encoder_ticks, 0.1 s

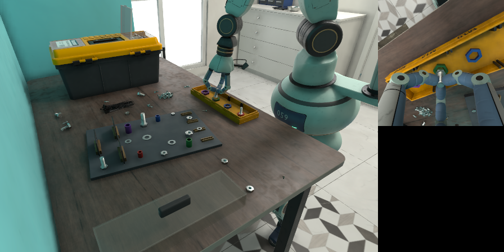R joints 36 9 141 28 15 -92, 247 -194 44, 12 -7 -99, 86 50 7, 7, tips 0 -12 132, 10 5 132, -10 5 133. Torso joints 161. Base. Camera 835 505 453, -46 -71 -53, -83 55 -1
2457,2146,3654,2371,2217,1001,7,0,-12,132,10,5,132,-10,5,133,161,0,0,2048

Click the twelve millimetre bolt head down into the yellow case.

2457,2147,3655,2375,2216,997,0,0,-8,130,3,2,128,-3,2,128,161,0,0,2048
